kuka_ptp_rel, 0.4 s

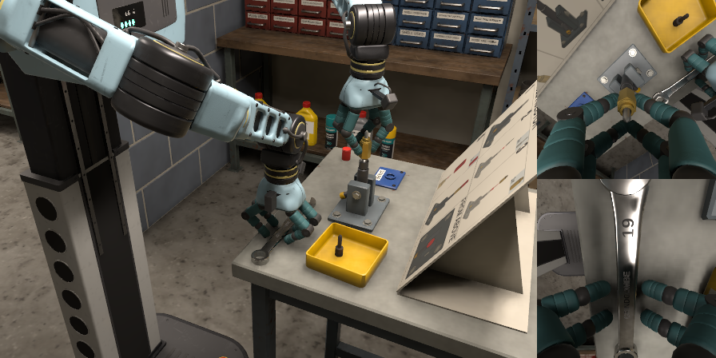R joints 75 7 -119 88 74 -60 90, 366 13 -7, 0 0 -100, 100 -1 0, 29, tips 19 -23 109, 19 23 109, -19 23 109, -19 -23 109. L joints 78 44 -91 102 -101 83 -76, 463 162 144, 0 0 -100, -71 -71 0, 13, tips 18 15 130, 19 -14 130, -19 -4 127, -19 7 128. Torso joints 807. Base. Camera 682 -688 575, -38 77 -51, 90 43 -1

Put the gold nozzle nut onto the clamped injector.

R: GRIP(29.5)
L: PTP_REL {A1 1.08, A2 -1.50, A3 -0.93, A4 -4.16, A5 1.38, A6 -0.96, A7 -49.41}
L: GRIP(0.0)
L: SET_thumb({thumb_x -0.5, thumb_y -1.2, thumb_z 0.1})
L: SET_index({index_x 0.0, index_y 1.4, index_z -0.1})
L: SET_middle({middle_x 0.0, middle_y 1.1, middle_z -0.6})
L: SET_ring({ring_x 0.0, ring_y -1.0, ring_z -0.5})
